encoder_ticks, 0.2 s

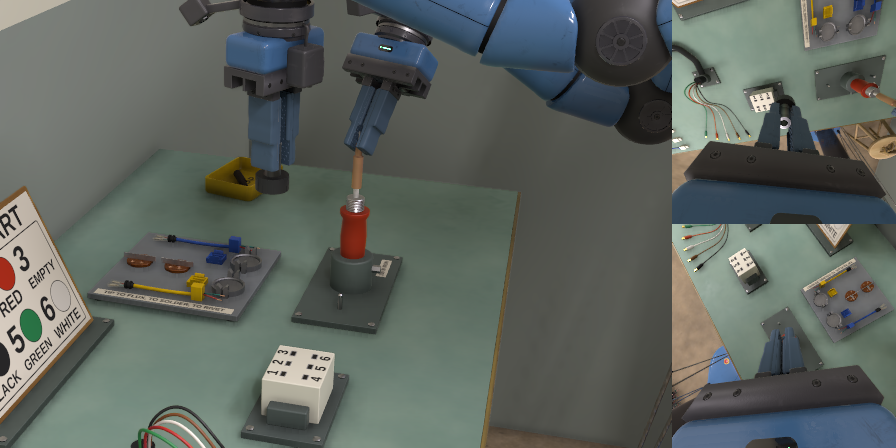R joints 19 2 122 31 -103 132, 489 -238 195, 43 39 -82, 67 -74 0, 6. L joints -29 52 57 0 -109 160, 624 -85 240, 0 0 -100, -75 -66 0, 16. Torso joints 728. Base. Camera 816 876 593, -24 -88 -40, -97 24 5
2266,2065,3441,2404,877,3547,6,1718,2638,2694,2047,812,3868,16,728,0,0,2048

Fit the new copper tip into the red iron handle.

2266,2061,3434,2402,887,3541,0,1718,2638,2694,2047,812,3868,0,728,0,0,2048
